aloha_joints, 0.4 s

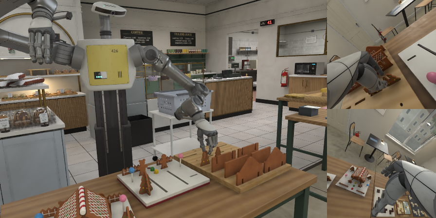R joints 86 69 -55 106 -104 87 -125, 603 -200 1323, 0 0 -100, 100 0 0, 104, tips 9 -10 133, 25 112 135, 7 113 135, -11 113 131. L joints -2 54 -31 118 5 -67 72, 503 415 889, 4 2 -100, -93 -38 -5, 8, tips 16 -33 134, 17 -68 135, 7 -47 80, -11 -43 71. Torso joints 861. Base. Camera 1492 -14 1298, -96 22 -19, 23 97 -4
[-0.037, 0.946, -0.536, 2.060, 0.092, -1.171, 1.260, 0.08, 0.016, -0.033, 0.134, 0.017, -0.068, 0.135, 0.007, -0.047, 0.080, -0.011, -0.043, 0.071, 1.508, 1.212, -0.960, 1.849, -1.811, 1.510, -2.175, 1.00, 0.009, -0.010, 0.133, 0.025, 0.112, 0.135, 0.007, 0.113, 0.135, -0.011, 0.113, 0.131, 0.861, 0.000, 0.000, 0.000]

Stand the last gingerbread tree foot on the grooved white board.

[-0.044, 0.912, -0.550, 2.002, 0.056, -1.125, 1.259, 0.06, 0.016, -0.035, 0.134, 0.016, -0.068, 0.135, 0.006, -0.046, 0.079, -0.011, -0.043, 0.071, 1.508, 1.212, -0.960, 1.849, -1.811, 1.510, -2.175, 1.00, 0.009, -0.010, 0.133, 0.025, 0.112, 0.135, 0.007, 0.113, 0.135, -0.011, 0.113, 0.131, 0.861, 0.000, 0.000, 0.000]
